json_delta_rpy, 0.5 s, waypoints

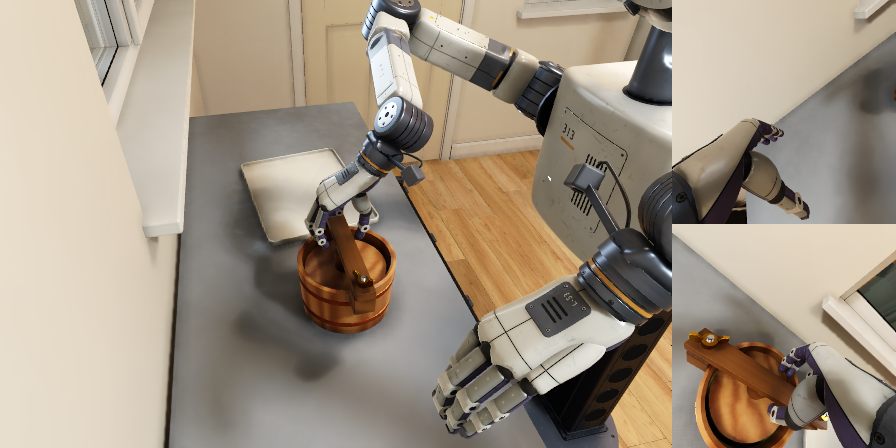R 527 -48 144, 0 0 -100, 100 2 0, 48, tips 15 15 124, 24 78 125, 6 78 125, -10 40 66, -21 39 60. L 461 360 283, 0 0 -100, -100 0 0, 96, tips 15 12 123, 21 -106 124, 4 -106 125, -13 -107 122, -28 -104 102. Camera 670 584 694, -16 -76 -63, -98 21 0

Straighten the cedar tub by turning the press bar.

{"right": {"position": {"x": -0.2, "y": 0.4, "z": 20.4}, "grip": 0.53, "thumb": {"thumb_x": -0.1, "thumb_y": -2.9, "thumb_z": 0.0}, "index": {"index_x": 0.0, "index_y": 3.0, "index_z": 0.0}, "middle": {"middle_x": 0.0, "middle_y": 3.1, "middle_z": 0.0}, "ring": {"ring_x": -0.1, "ring_y": -0.2, "ring_z": 0.4}, "little": {"little_x": -0.3, "little_y": 0.0, "little_z": -0.6}}, "left": {"position": {"x": 0.1, "y": 0.0, "z": 0.0}}}
